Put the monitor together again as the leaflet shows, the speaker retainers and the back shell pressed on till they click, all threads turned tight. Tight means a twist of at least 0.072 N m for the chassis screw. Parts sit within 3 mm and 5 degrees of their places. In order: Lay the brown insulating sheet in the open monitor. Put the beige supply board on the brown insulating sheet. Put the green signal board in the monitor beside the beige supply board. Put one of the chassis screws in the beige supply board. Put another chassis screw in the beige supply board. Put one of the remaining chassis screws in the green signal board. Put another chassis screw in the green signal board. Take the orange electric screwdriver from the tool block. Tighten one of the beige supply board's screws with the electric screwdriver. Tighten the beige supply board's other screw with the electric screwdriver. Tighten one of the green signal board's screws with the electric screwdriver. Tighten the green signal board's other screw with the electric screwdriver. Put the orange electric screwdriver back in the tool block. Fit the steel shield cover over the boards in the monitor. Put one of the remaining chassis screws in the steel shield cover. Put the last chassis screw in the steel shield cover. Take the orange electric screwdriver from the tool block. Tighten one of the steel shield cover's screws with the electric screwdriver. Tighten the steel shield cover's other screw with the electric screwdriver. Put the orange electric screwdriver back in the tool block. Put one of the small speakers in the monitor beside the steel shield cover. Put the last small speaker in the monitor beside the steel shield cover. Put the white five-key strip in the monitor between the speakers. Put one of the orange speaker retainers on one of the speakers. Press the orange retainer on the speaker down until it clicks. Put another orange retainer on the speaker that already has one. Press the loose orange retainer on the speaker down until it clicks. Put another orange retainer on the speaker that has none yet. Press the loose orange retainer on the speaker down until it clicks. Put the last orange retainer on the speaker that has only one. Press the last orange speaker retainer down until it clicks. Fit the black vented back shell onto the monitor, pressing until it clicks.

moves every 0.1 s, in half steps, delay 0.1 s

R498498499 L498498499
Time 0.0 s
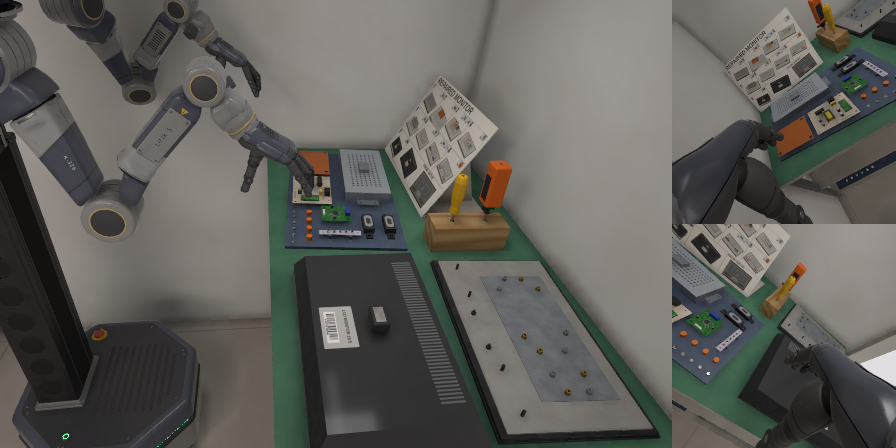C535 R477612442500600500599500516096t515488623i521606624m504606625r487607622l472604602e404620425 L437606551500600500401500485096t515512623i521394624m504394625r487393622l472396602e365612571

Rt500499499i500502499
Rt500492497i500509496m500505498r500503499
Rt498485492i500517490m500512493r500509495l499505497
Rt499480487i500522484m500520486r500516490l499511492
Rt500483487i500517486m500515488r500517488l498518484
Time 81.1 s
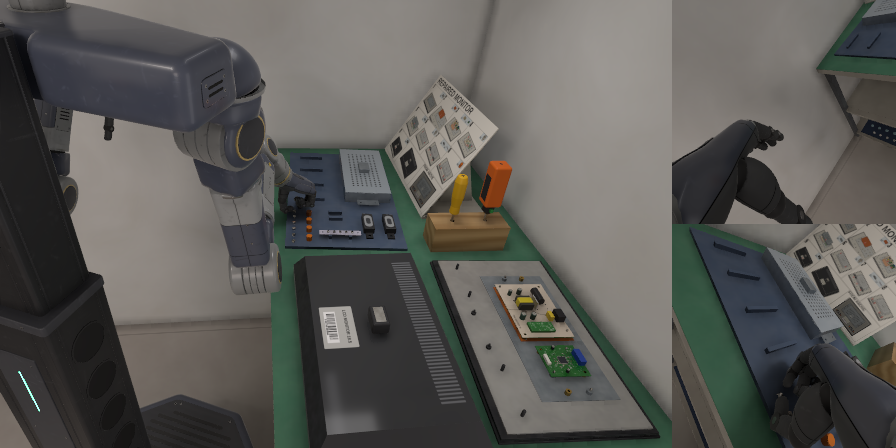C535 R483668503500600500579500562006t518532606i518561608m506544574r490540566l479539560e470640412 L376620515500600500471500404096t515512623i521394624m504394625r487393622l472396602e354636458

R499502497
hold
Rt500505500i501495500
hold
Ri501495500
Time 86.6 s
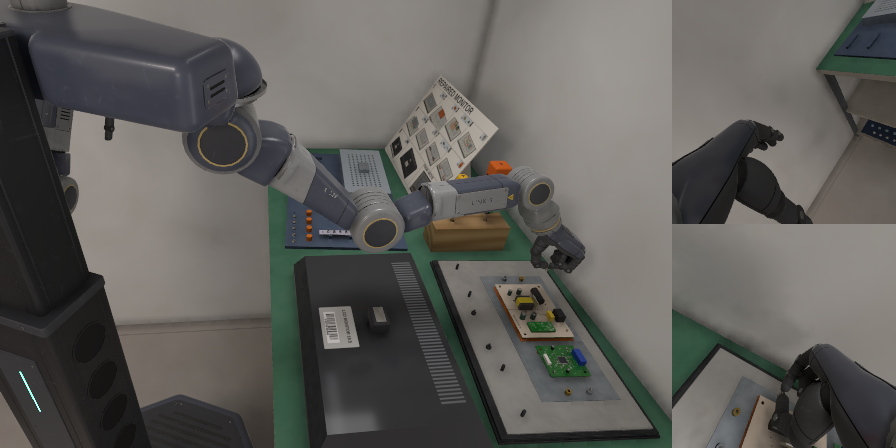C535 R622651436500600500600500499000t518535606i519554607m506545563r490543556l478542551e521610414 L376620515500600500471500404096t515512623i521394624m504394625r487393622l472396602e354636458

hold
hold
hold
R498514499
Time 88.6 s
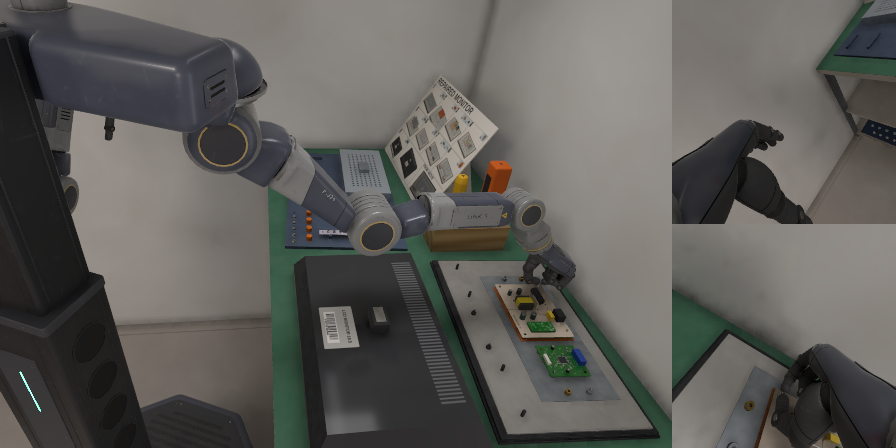C535 R622663436500600501600500500000t518535606i519554607m506545563r490543556l478542551e520611414 L376620515500600500471500404096t515512623i521394624m504394625r487393622l472396602e354636458

hold
R498500499
R496502499
R496502499
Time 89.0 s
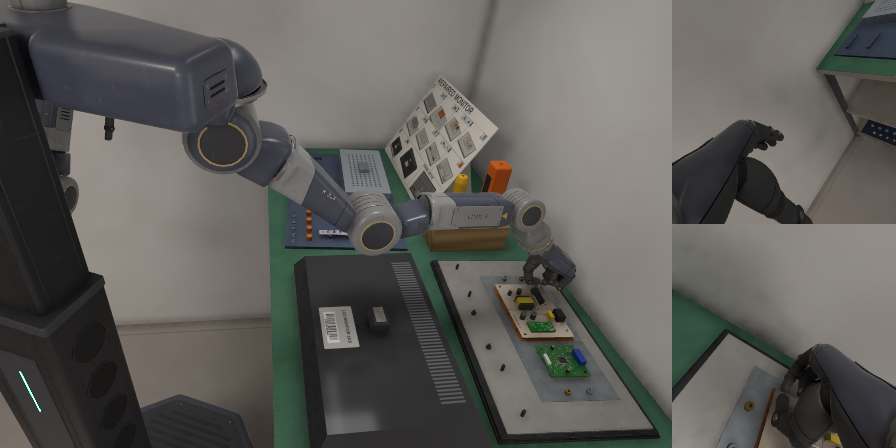C535 R622663436500600501600500499000t518535606i519554607m506545563r490543556l478542551e520611414 L376620515500600500471500404096t515512623i521394624m504394625r487393622l472396602e354636458

hold
Rt499503499i500497499r500500501
Rt499502499i500498499m500500502r500499502l500500502
Rt500503499i501497498m500499502l500499502
hold
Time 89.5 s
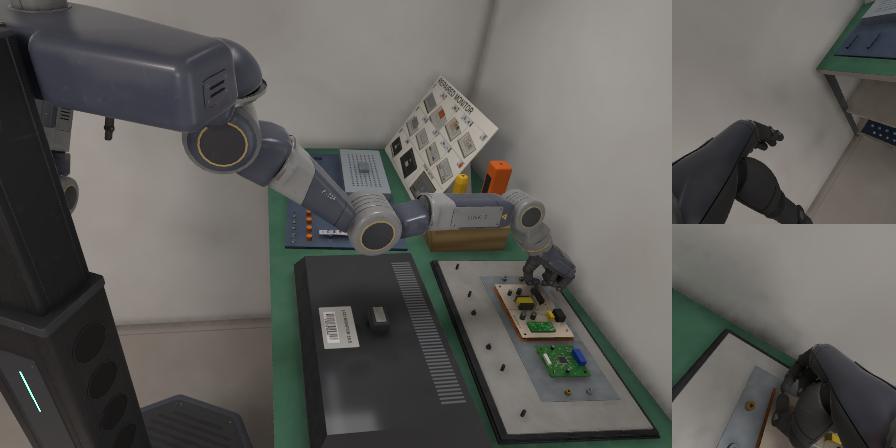C535 R622663436500600501600500499000t517535606i519554608m506545563r490543557l478542551e520611414 L376620515500600500471500404096t515512623i521394624m504394625r487393622l472396602e354636458

hold
Rt500501500i500499500m500501499l500501499
Rt500499500i500501500r500500499
Rt500497500i499502500
Rt500496500i499504500
Rt500498500
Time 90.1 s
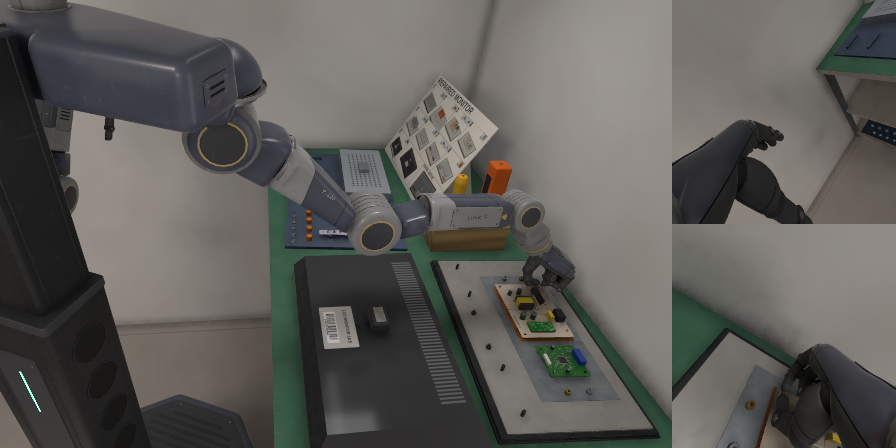C535 R622664436500600501600500499002t518534606i519556607m506545564r490542557l478542552e520611414 L376620515500600500471500404096t515512623i521394624m504394625r487393622l472396602e354636458

Ri500503500m500500501r500500501l500500501
Ri500503500m500499505r500500503l501498503
R498492499m500500506r500499503l500499503
R498478499m500500506l501498505
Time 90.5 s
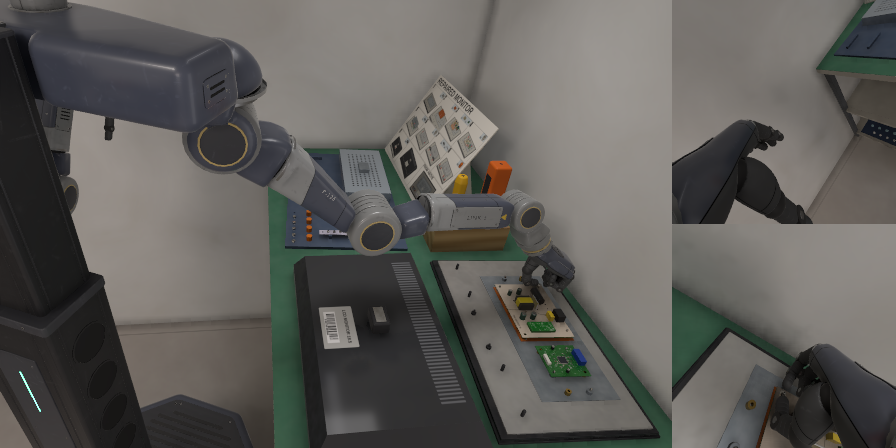C535 R622664436500600501600500499005t518533606i518560608m506544567r490542559l478541554e520611414 L376620515500600500471500404096t515512623i521394624m504394625r487393622l472396602e354636458

R496464501t500499500m500499505r500498504
R478456507500496500500m500499504l501499504
R455454518500492500500m500500502r500498503l500500502
R428458530500486500500m500500502r500500502l500500502
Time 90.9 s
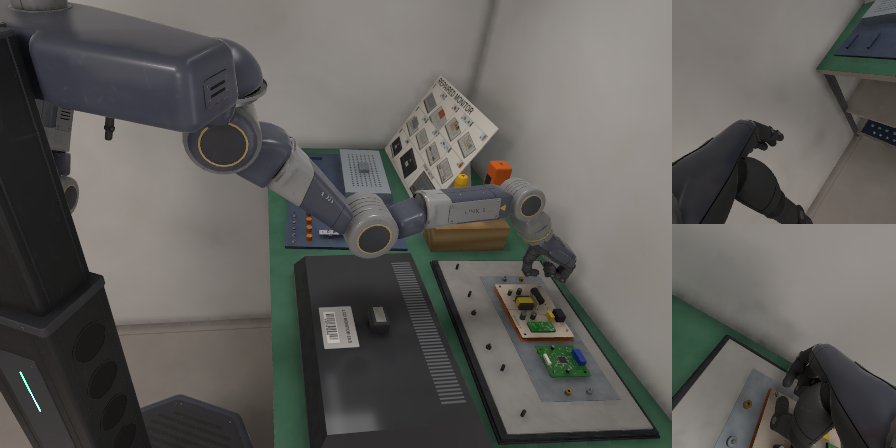C535 R619656437500600501600500501005t517532606i518561608m506544573r490540563l479539558e519612414 L376620515500600500471500404096t515512623i521394624m504394625r487393622l472396602e354636458

R408464537500482500500r500500502
R398472542499480502500
R395480544499480502500r500500502e445544493
R395488544499480502500e446540491
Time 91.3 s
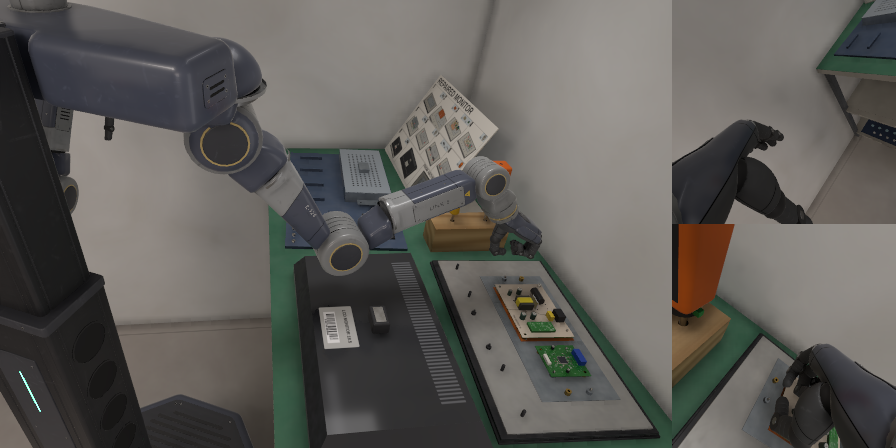C535 R600649446500600500599499514006t517532606i518561608m506543574r490540565l478539560e507624414 L376620515500600500471500404096t515512623i521394624m504394625r487393622l472396602e354636458

R395494545499480502500e445538493
R394498547499478502500
R395500545499478502500
R395500545501480503500
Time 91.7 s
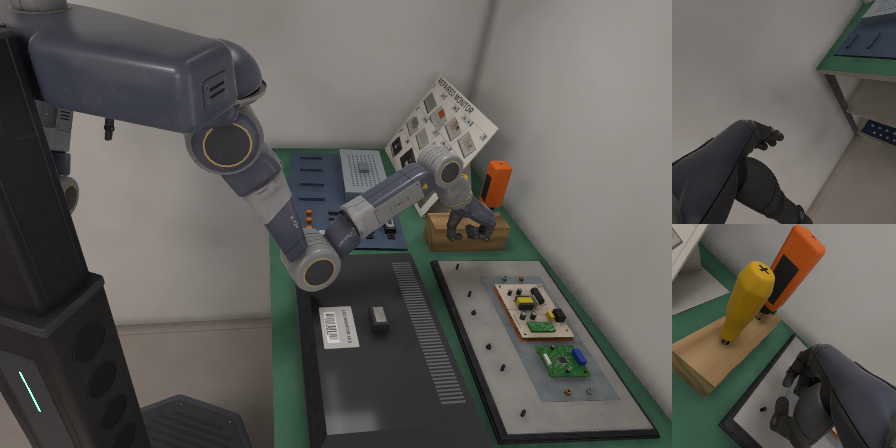C535 R578648455500600500596500529006t517532606i518561608m506543574r490540566l478539560e495632412 L376620515500600500471500404096t515512623i521394624m504394625r487393622l472396602e354636458

R395500545502480501500
R395500545500480500500
R395500544499480502500
R395500545499480502500
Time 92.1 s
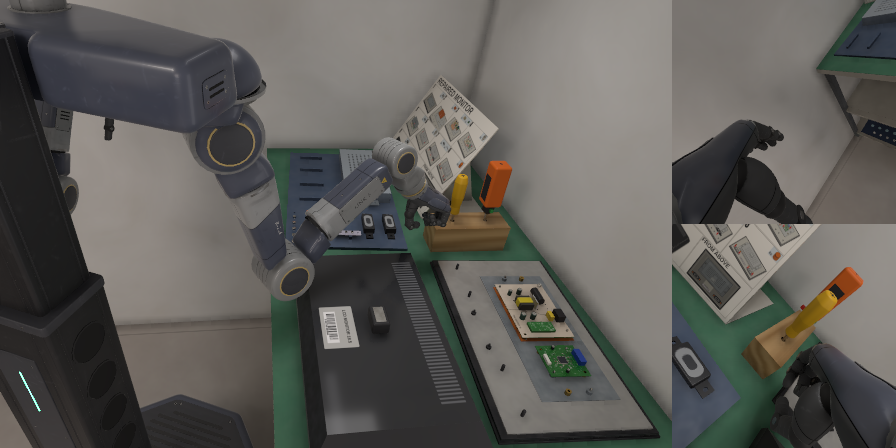C535 R555648465501600500590499543006t517532606i518561608m506543574r490540566l478539560e483637410 L376620515500600500471500404096t515512623i521394624m504394625r487393622l472396602e354636458

R397500544499480502500
R397498544499480502500
R397498544502480501500
R395500544500480500500
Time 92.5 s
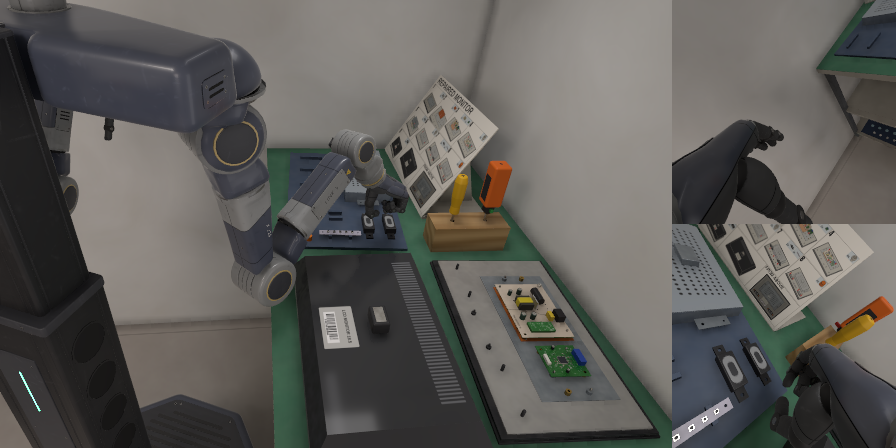C535 R533648475500600500583500556006t517532606i518561608m506543574r490540566l478539560e474640408 L376620515500600500471500404096t515512623i521394624m504394625r487393622l472396602e354636458

R395500544500480500500
R397502544500480500500
R397506544499480502500
R398510542499480502500
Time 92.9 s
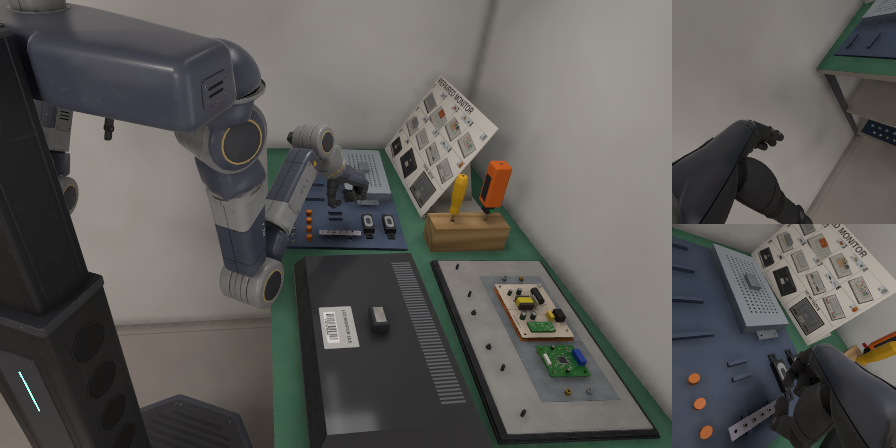C535 R510648485501600500574499568006t517532606i518561608m506543574r490540566l478539560e470640406 L376620515500600500471500404096t515512623i521394624m504394625r487393622l472396602e354636458

R400514543502480501500
R405516541502482501500
R413520535500484500500
R443528524499488502500
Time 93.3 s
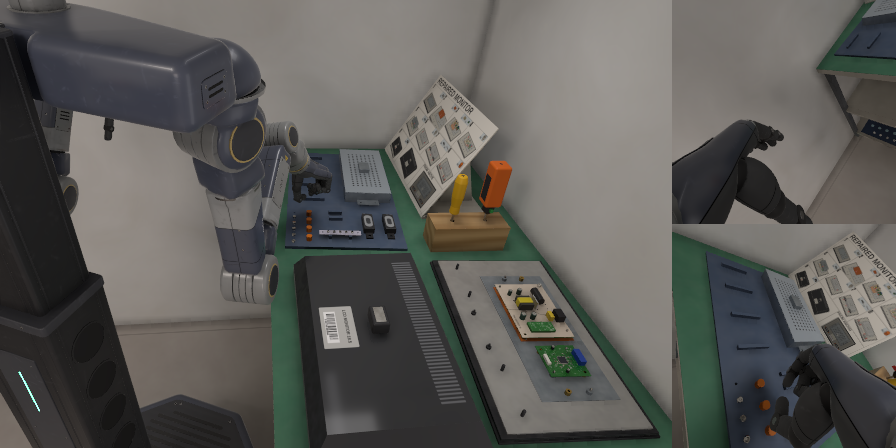C535 R489652495501600500563500577006t517532606i518561608m506543574r490540566l478539560e469641406 L376620515500600500471500404096t515512623i521394624m504394625r487393622l472396602e354636458

R475530510
R493520502502498501500
hold
hold
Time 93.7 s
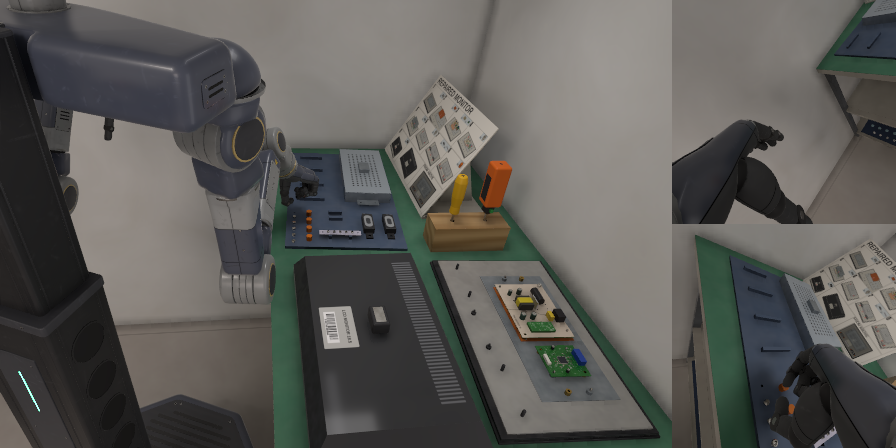C535 R483657497500600500560500580006t517532606i518561608m506543574r490540566l478539560e468641406 L376620515500600500471500404096t515512623i521394624m504394625r487393622l472396602e354636458

hold
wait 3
R501500496
hold
hold
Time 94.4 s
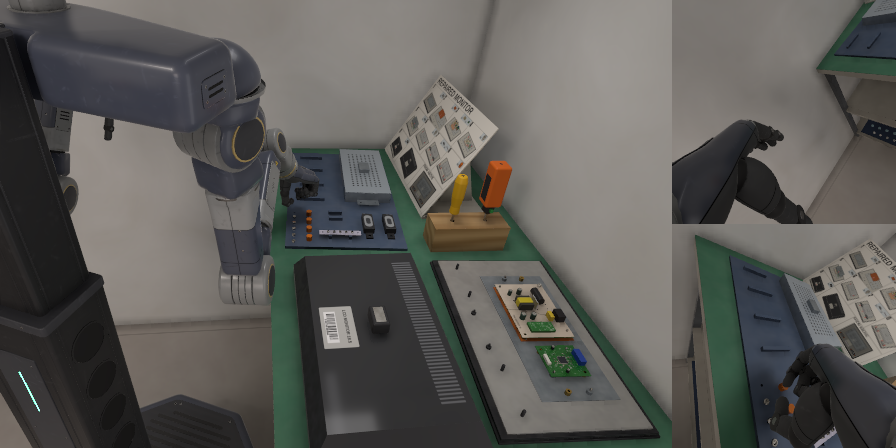C535 R483657497500600500560500580006t517532606i518561608m506543574r490540566l478539560e468641405 L376620515500600500471500404096t515512623i521394624m504394625r487393622l472396602e354636458

hold
R501516498
R501534498
R501542498499500502500
R499542497
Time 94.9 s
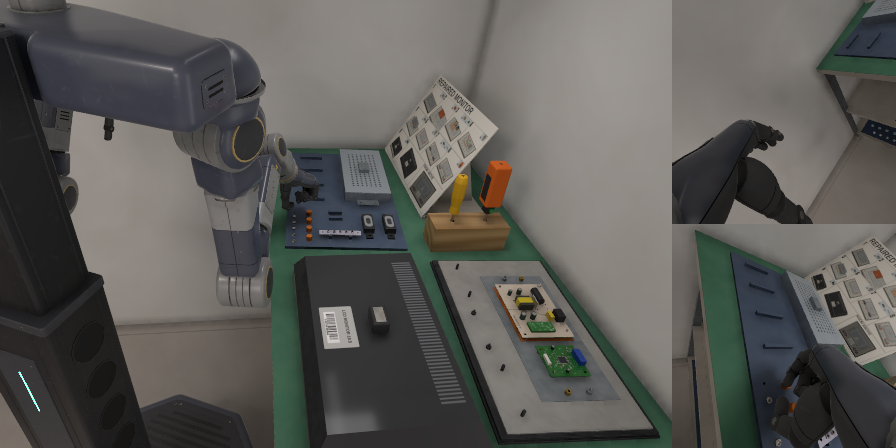C535 R483661497500600500560500580006t517532606i518561608m506543574r490540566l478539560e466641404 L376620515500600500471500404096t515512623i521394624m504394625r487393622l472396602e354636458

R499532497
R501522498
R501510498
hold
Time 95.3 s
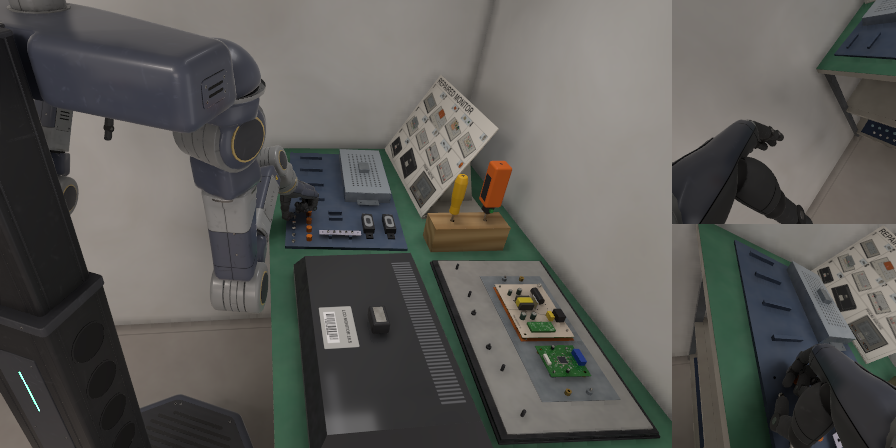C535 R483668497499600500560501580006t517532606i518561608m506543574r490540566l478539560e465641401 L376620515500600500471500404096t515512623i521394624m504394625r487393622l472396602e354636458

hold
Rt500504500i500496500
Ri500495500
Rt500504500i500495500
Ri501495500
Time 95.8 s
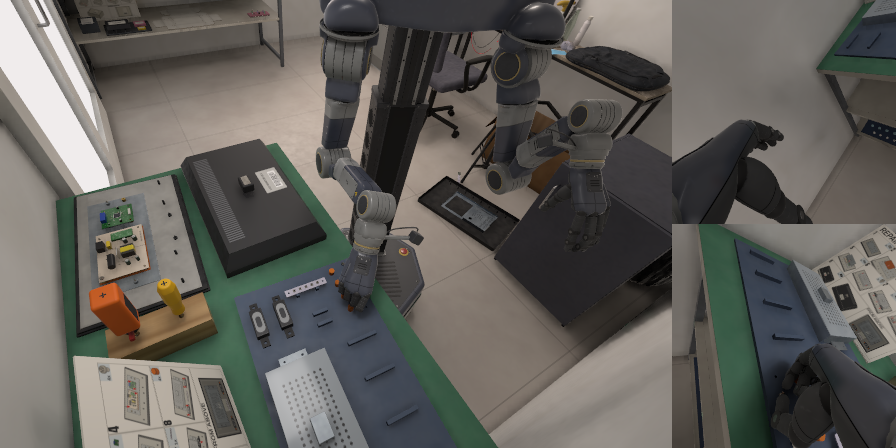C549 R527683351500600500474500403000t517535606i518558608m506543574r490540566l478539560e508655448 L633634374500600500492500600096t515512623i521394624m504394625r487393622l472396602e633650435

Rt500502500i501495500
Rt500497500i500499500
Rt500500499i500498498m500500499r500501499l500500499
Rt501503498i501496497m500500497r500500497l501500497
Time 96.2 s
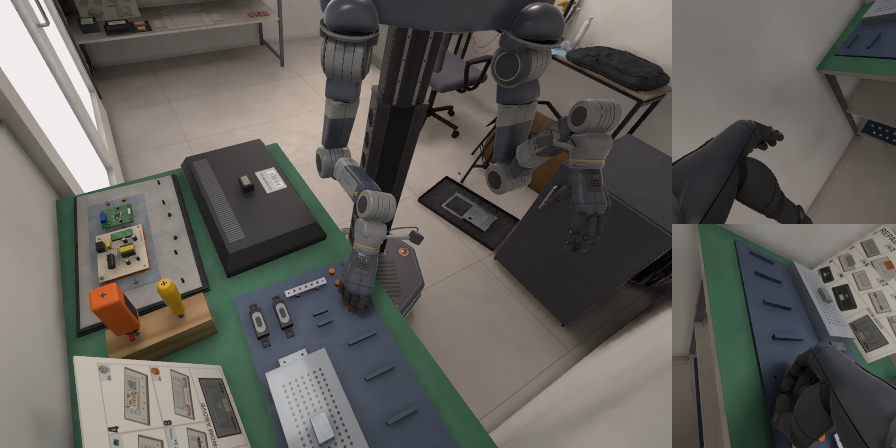C549 R527682351500600500474500403000t517535606i519555608m506543574r490540566l478539560e508655447 L633634374500600500492500600096t515512623i521394624m504394625r487393622l472396602e633650435

hold
Rm500500497r500500497
Rt500504498i500496498m500500497r500500497l501500497
Rm500500497
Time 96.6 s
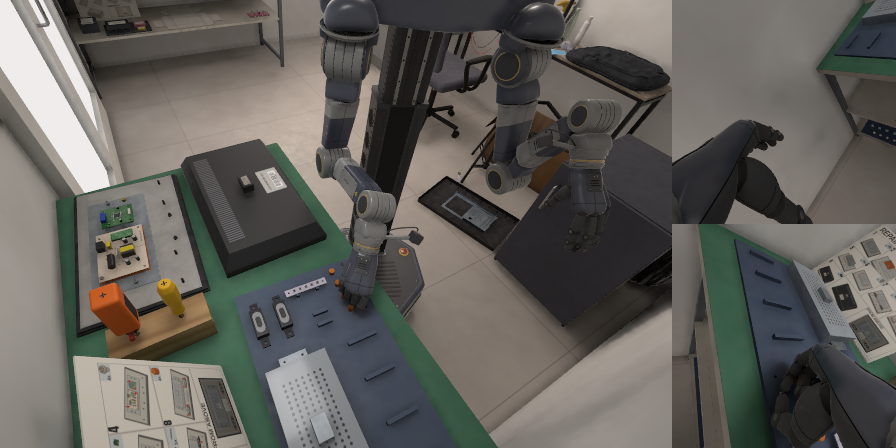C549 R527682351500600500474500403000t518535606i520554608m507544571r491540563l479539557e508655448 L633634374500600500492500600096t515512623i521394624m504394625r487393622l472396602e633650435

Rm500500497r500500497
Rt500505498m500500497r500500497l500500498
R499492502i501495498m500500497
R497484503m500500497r499501497l500501498
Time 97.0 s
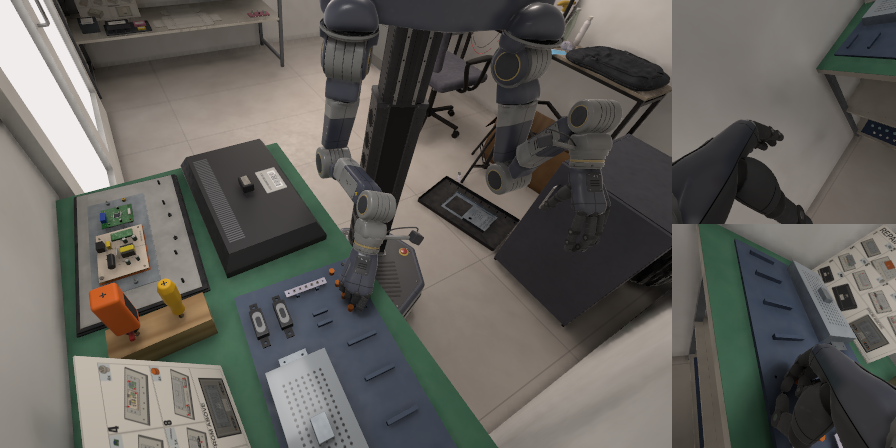C549 R527682351500600500474500403000t518535606i519554608m507544567r491540560l479539554e508655448 L633634374500600500492500600096t515512623i521394624m504394625r487393622l472396602e633650435

R490472505500504500500m500500497
R475462510500508500500
R447454518500518500500m500501498r500501499l500501499
R424450526500528500500
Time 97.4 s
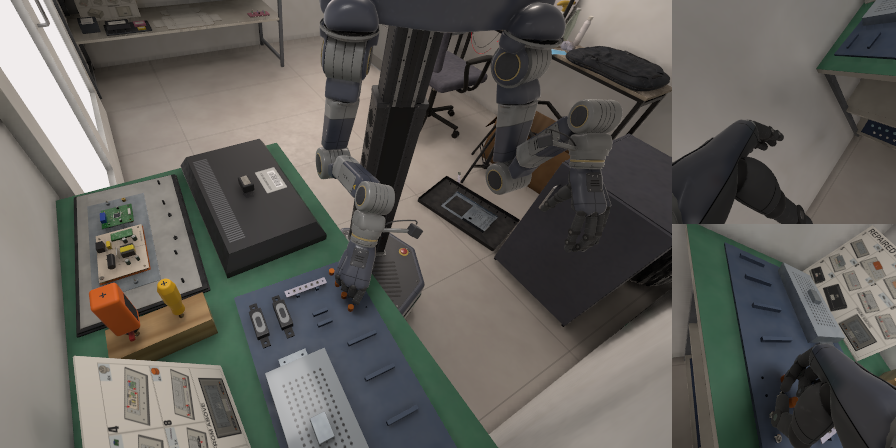C549 R523676353500600500470500405000t518535606i519554608m507544564r490540557l479540552e508655447 L633634374500600500492500600096t515512623i521394624m504394625r487393622l472396602e633650435

R411448528500534500500
R407446530502534501500r500501499l500501499
R407446530502534501500
R407448530500534500500
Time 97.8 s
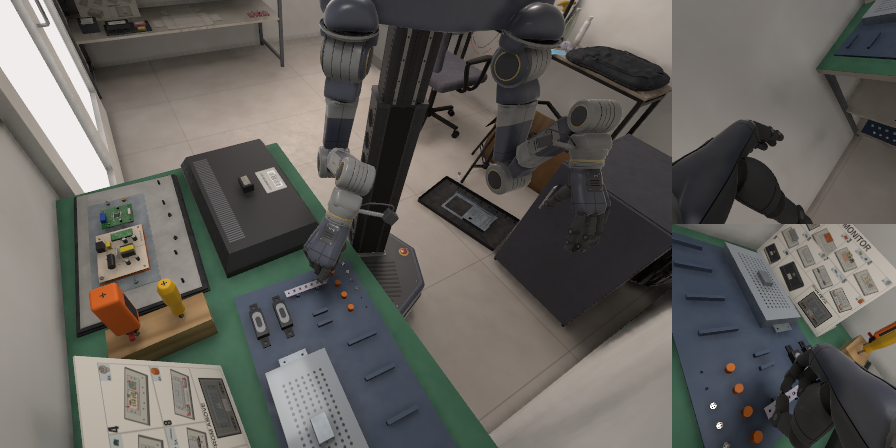C549 R504664359500600500447500415000t518535606i519554608m507545563r490542556l478542551e508655447 L633634374500600500492500600096t515512623i521394624m504394625r487393622l472396602e633650435

R404452530500534500500r499502499e483496477
R403458532502534501500
R399468533502536501500
R399478533502536501500
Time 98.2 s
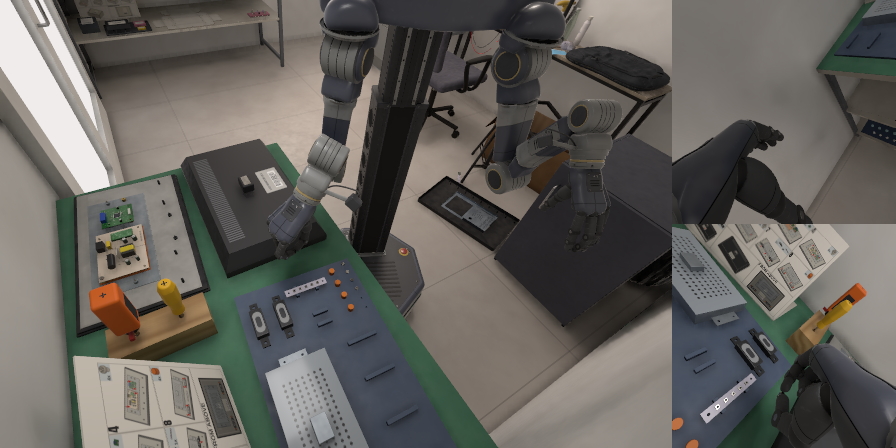C549 R483655365501600500427500431000t518535606i519554608m507545563r490543556l478542551e506655442 L633634374500600500492500600096t515512623i521394624m504394625r487393622l472396602e633650436

R396484534500534500500
R396492534499534502500
R395496535500534503500
R395498535502534501500
